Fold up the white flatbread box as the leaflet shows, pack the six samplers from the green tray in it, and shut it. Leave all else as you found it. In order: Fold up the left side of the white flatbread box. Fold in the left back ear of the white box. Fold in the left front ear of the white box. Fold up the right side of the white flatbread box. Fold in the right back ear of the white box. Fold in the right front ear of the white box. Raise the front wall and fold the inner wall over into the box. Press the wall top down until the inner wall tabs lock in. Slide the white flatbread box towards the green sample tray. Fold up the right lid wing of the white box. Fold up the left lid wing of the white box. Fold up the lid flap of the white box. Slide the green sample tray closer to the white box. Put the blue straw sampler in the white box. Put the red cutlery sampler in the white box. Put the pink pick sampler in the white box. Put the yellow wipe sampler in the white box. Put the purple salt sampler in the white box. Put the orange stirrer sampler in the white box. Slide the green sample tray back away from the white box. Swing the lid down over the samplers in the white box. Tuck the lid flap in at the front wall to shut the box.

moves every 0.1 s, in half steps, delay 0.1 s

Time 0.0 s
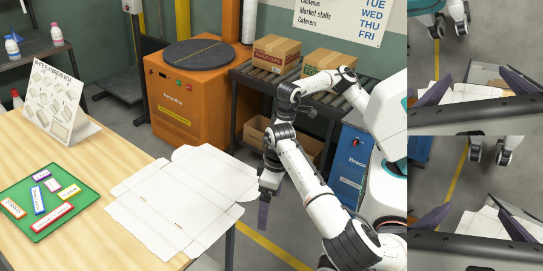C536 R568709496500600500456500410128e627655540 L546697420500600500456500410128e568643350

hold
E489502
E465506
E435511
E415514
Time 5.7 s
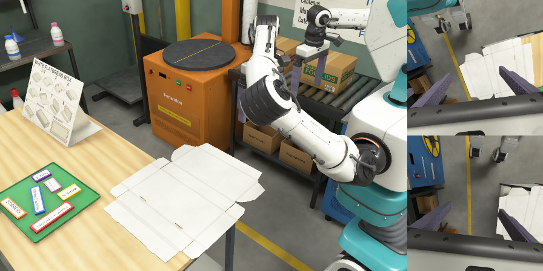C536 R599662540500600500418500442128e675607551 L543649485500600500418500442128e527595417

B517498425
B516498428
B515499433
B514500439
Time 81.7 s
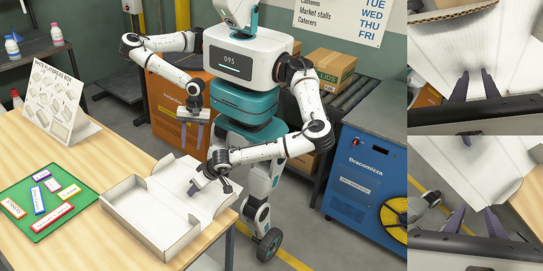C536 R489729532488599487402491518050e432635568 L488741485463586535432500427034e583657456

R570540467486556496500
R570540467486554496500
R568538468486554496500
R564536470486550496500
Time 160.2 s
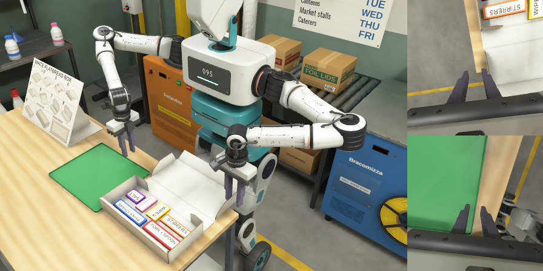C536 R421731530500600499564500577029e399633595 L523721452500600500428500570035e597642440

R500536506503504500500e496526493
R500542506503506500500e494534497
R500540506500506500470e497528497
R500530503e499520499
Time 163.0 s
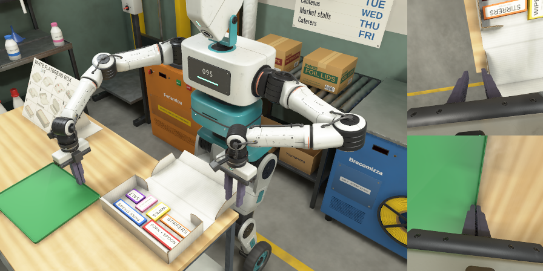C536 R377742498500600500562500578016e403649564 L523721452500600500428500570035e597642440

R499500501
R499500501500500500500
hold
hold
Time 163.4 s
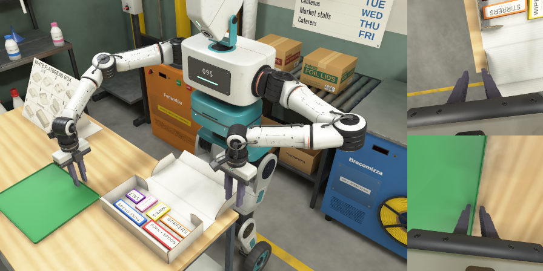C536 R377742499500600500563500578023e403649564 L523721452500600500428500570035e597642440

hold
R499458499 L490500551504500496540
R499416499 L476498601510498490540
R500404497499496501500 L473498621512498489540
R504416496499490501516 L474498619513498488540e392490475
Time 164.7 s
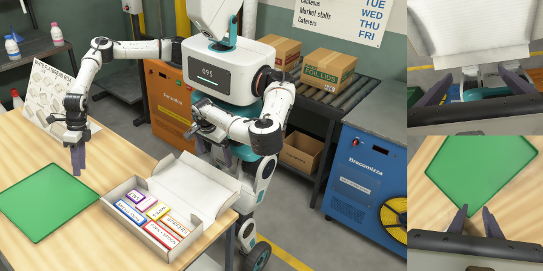C536 R385719486490596474491525596039e400637577 L509724513517597518426501567124e533645439

R531500463480436516500 L490572539495500507500
R531500463480434516500 L498580521497500506500
R531500463480434516500 L504584510497500506500
R534500463480434516500 L505586506497500506500
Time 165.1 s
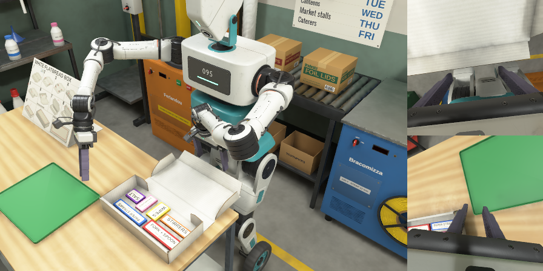C536 R392719478496590457444534575039e399641581 L508741521513598514426500567124e524656444

R534500466480434516500 L504586504496500504500
R532498467481434515500 L504580504
R532500467481434515500 L503548503
R535500467480434516500 L501516499500500503500
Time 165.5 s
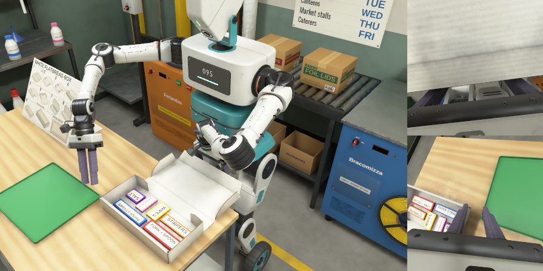C536 R399718471511583445412533533039e399648580 L509759522512599512426501567124e523666447

R537500469478434518500 L500500500
R535500470480434516500
R535500470480434516500
R535500470480434516500
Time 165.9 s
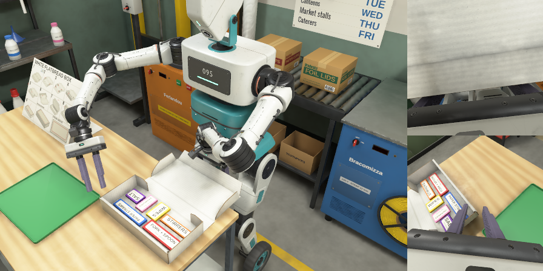C536 R407718464530577443404523481039e401657574 L509759522510599512426500567124e524666447

R535502473481434518500
R534504474481436518500
R529506478482446513500
R522512485487460509500
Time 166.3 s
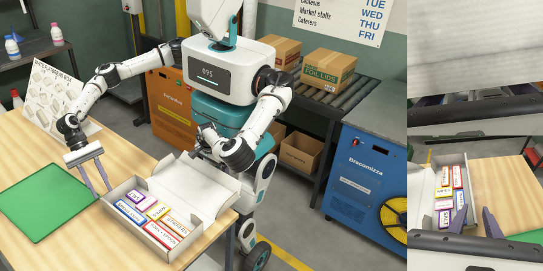C536 R415719458547574451423506436039e406662561 L509759522510599512426500567124e524666447

R512518492493478507500
R503522497
R500516500500498503500
hold
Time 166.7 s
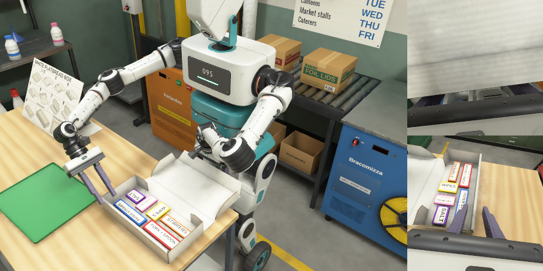C536 R417723456551573455433501426039e408664557 L509759522510599512426500567124e524666447

hold
hold
R499528501
R499552501499502499460
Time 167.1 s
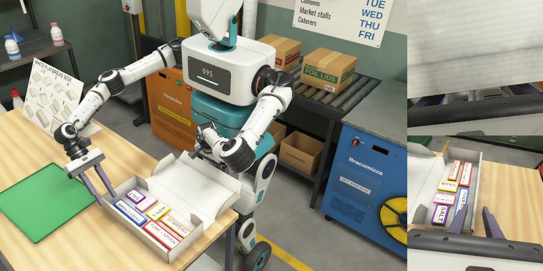C536 R417723456550573455433500426039e409664557 L509759522510599512426500567124e524666447

R500548500
R500530500 L497502497499500501500
R500522500 L484504482494500505500
R500520500 L472508466490500507500
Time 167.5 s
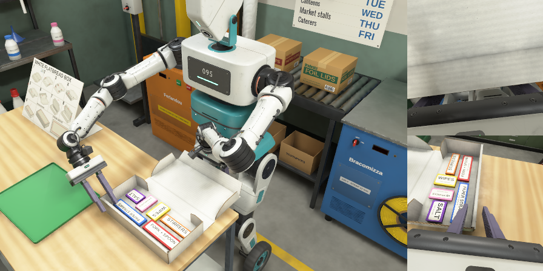C536 R417733457551573454433500426030e411669556 L508759522509599511426500567124e524666447

R500512500 L465510459487500509500
L462508456488500511500e496484498
L466496460490500510500
L471478469488500508500
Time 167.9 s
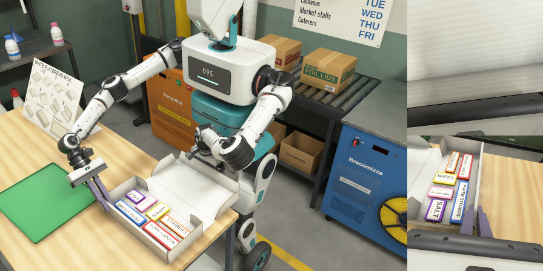C536 R417734456551573454433500426009e411669555 L501761513502600502426500567124e523663447

L480454478490500507500
L482438481491500508500
L478432477491498508500
L473432473490498510500
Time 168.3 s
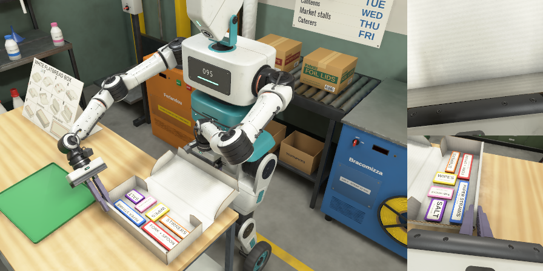C536 R416734456550573453432499426009e411669555 L498750509495600494426500567124e522654446

L467434468487498512500
L462438462484500515500
L459442459481500518500
L458446454477498519500
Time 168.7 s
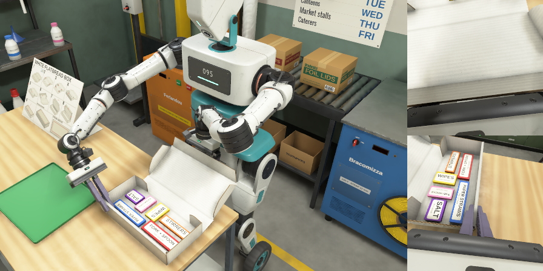C536 R416734456550573453432499426009e411669555 L491736502484597483426500567124e521644446

L458452454471498524500
L459460456468498527500
L462470459471500527500
L465480459475500523500
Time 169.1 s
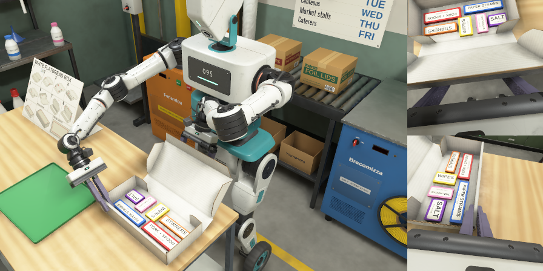C536 R416734456550573453432499426009e411669555 L483726493467587463426500567124e515638450

L468490462484498515500
L470498465
L472492466503498494500
L473480468512498489500
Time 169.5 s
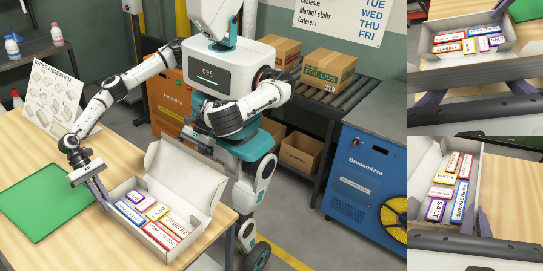C536 R416734456550573453432500427009e411669555 L476724486460580455426501567124e517635449

R505510506 L474474472516498488500
R507510507 L474476472518500487500
R508510509 L471480472519500485500
R508510509 L470482471519498485500
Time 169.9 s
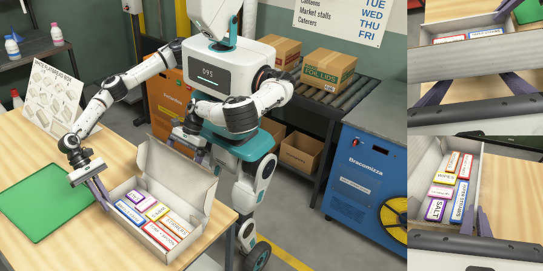C536 R417734456550573453432499427009e410669557 L471719479469588465426501567124e528629443

R510510510 L470486468518498487500
R510510510 L469492469518498487500
R511510512 L467500468515500489500
L469504466512500492500e501504499
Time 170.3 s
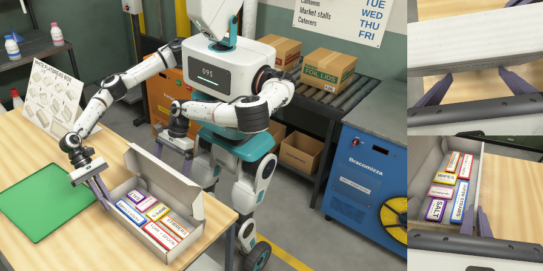C536 R417734457550573453432499427009e409669558 L464717473480595476426501567124e532629441

R508510509 L470506465
L467502465497498503500
L466492463493498507500
R510510507501496499517 L466480463490498510500
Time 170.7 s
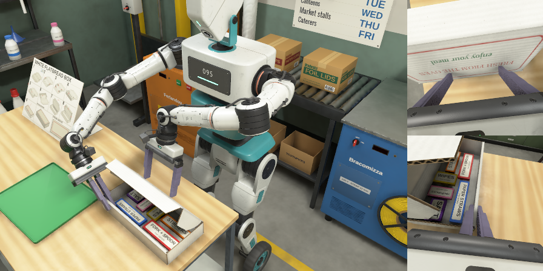C536 R417734457550573453432499427009e409669558 L458718466481596479426500568124e531630442

L476482474491498508500
L486490485494496505500
L495496494
hold
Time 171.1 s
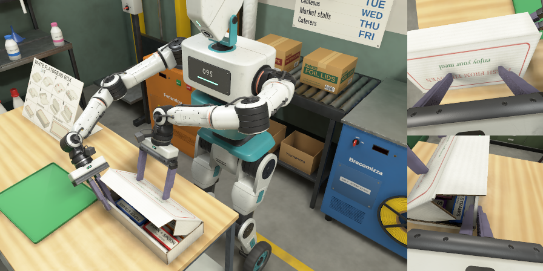C536 R418734458550573453432499427021e409670559 L454715461478594475426500568124e531629442

hold
R501500501
hold
hold
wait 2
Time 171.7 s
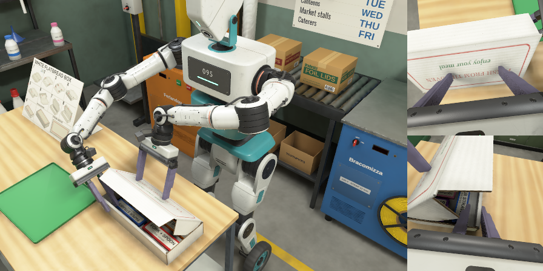C536 R418735458551573454433500426026e410670558 L454714461477594475426500567124e531629442

R493466498
R480436494501500501473
R463438474497508508500e492458494
R453460459492516515500
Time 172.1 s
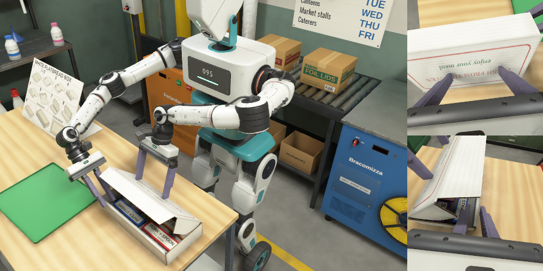C536 R414725456548574452431497428026e408664558 L454714461476594475426499567124e532629442

R462464456491522522500 L501506499
R482454462490524531500 L501506499
R504438472489524535500 L500508497499502499500
R523430481489522535500 L499510496
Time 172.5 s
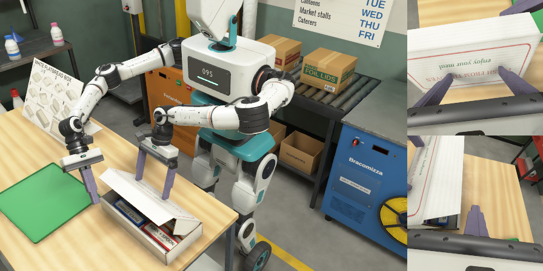C536 R410715448522577440423477441000e404654562 L454715461476594475426500567124e531629442

R526442490492518527500
R519462494495512515500 L500506497500502497500
R507482496498506507500
hold
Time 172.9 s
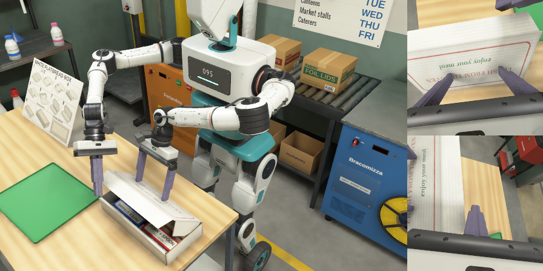C536 R414705446505576436422463450000e403644564 L454715461477594475427500568124e531630442

hold
hold
hold
hold
R500504500
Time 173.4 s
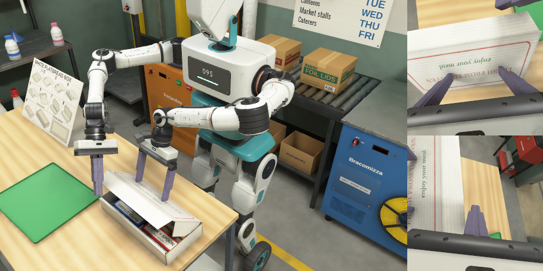C536 R414706446505576436422463450000e403644564 L454715460477594475427500568124e531630442

hold
hold
hold
R503514506497502503500 L500510500
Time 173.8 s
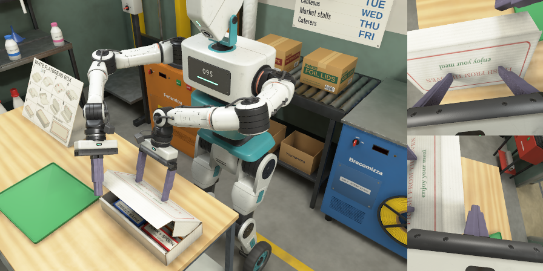C536 R414706446505576436422463450000e403644564 L454715460477594475427500568124e531630442

R507530513 L499516499
R511540515504496496500
R514540512512490489500 L500508500
R519538515519484482500
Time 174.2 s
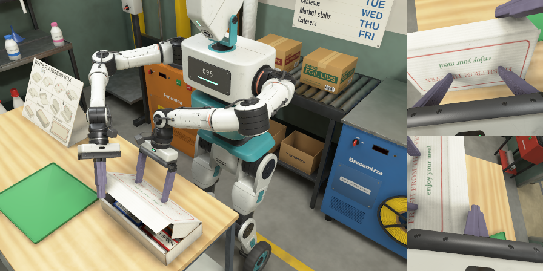C536 R415712448507577437422464448000e403646565 L453717460476594475427500568124e531630441

R523534519523480478500
R525528521525480477500
R526524519525480477500
R523518516522482480500 L499506496
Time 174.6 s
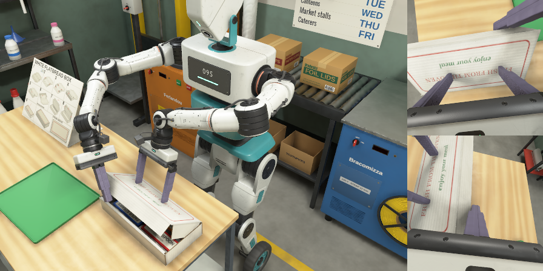C536 R419719452527584452426486434000e405652560 L453717460476594475427500569124e531630441

R518516513518484484500 L497510494
R511516506512488489500 L495518491
R504516499507494493500 L491526487
R502514496 L489534485
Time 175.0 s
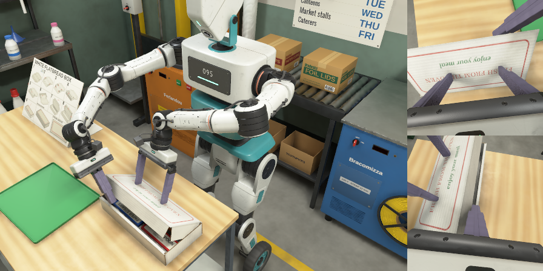C536 R421723454540585466432502426000e411656549 L452719459476594475427500569124e530632441

R499508493500498497500 L489536485
R499502493 L493534490502498496500
R502500496 L496528493506498495500
R502498496 L496526493507498493500
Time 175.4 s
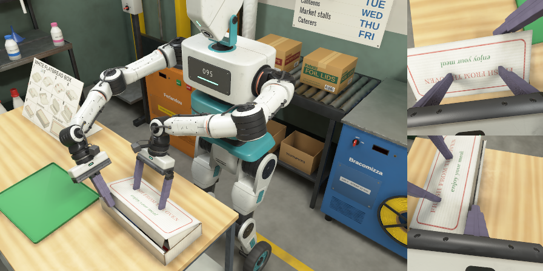C536 R420725452540585466433502426000e413657547 L451723458478595477427500569124e529635442

R500498494 L496528493506498492500
L497524494
L499516496501498499500
hold
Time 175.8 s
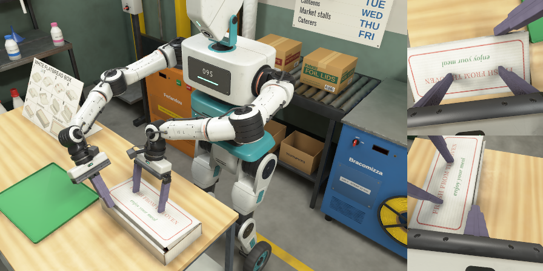C536 R420725452540585466433502426000e414657546 L450725457481596480427500569124e528637442

L500508497
R499496499500500500500
R487480495495504507500 L500510497501498499500
R477464496491510514540 L500514497502498496500
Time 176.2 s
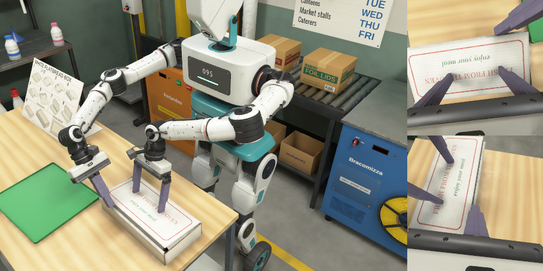C536 R419723451538585464432500427000e413656547 L450726457482596481427500568124e528637442

R476460525494508514540 L500520497507498490500
R484464556499504514540 L500526497513498488500e483512508
R486468573504504513540 L499522499e488512505
R487470577505504512540e467458574 L500510497503500497504e494504503
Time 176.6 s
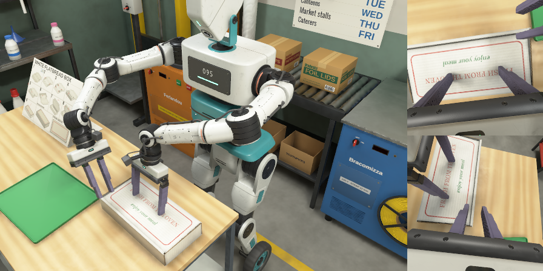C536 R415714461526588461429490430052e404648562 L450728457488598487427500568124e526639443

R486472576505502512540 L501480499e504490499
R486470576507502513540 L507448496e513472496
R488468579507502513536 L526436495500500500500
R490470575505502512500 L548446491503500497500
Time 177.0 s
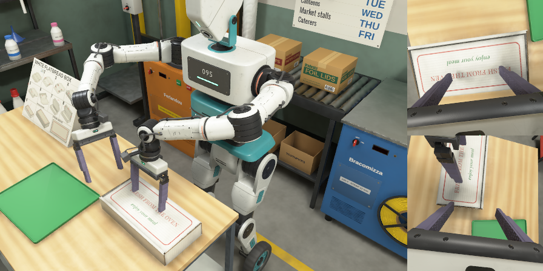C536 R412708478516592463428485432128e399640578 L453719456489599488427500568128e529634442

R493484545504500507500 L571462486506500495500
R497496514 L587474482507500493500
L596480482507500493500e583484478
L597478481509500492500
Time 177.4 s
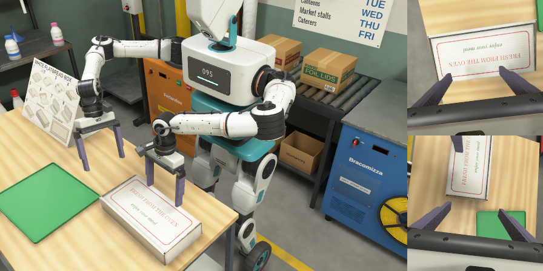C536 R411705484513593464429484432128e399638583 L471713453492599492427500568128e546630436

L597478481507500490500
L598478480507500490500
L598478480509500492500
L591480484507500493500e585498503
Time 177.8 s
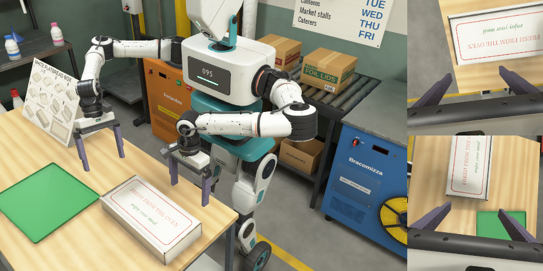C536 R411705484513593465429484432128e399638583 L492707448498600498427500568128e566630434

L557488491505500493500
hold
hold
hold
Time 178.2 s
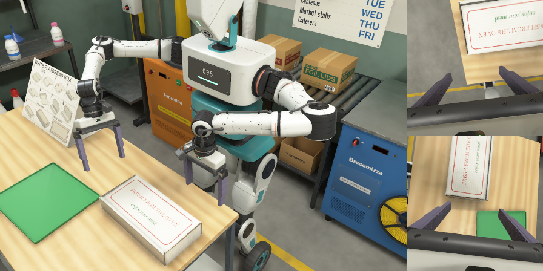C536 R411706484513593465429484432128e399638583 L499706447500600500427500568128e573629435

hold
hold
R500498500
hold
hold
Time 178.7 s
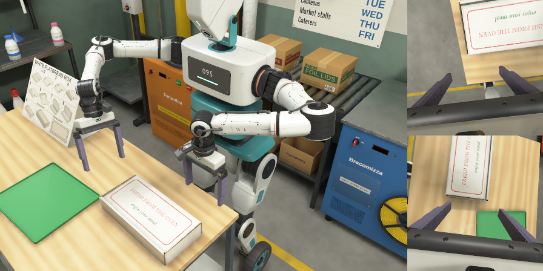C536 R411705484513593465429484432128e399638583 L499706447501600500427501568128e572629435

hold
hold
hold
hold
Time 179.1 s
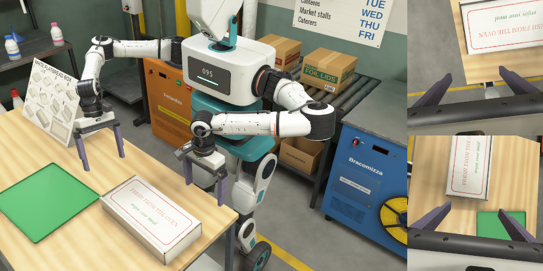C536 R411705484513593465429484432128e399638583 L499706447501600500427501568128e572629435

hold
hold
hold
hold
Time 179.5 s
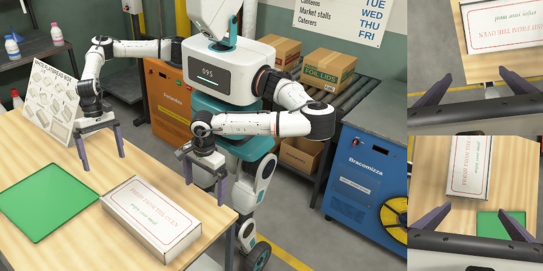C536 R411705484513593465429484432128e399638583 L499706447501600500427501568128e572629435

done
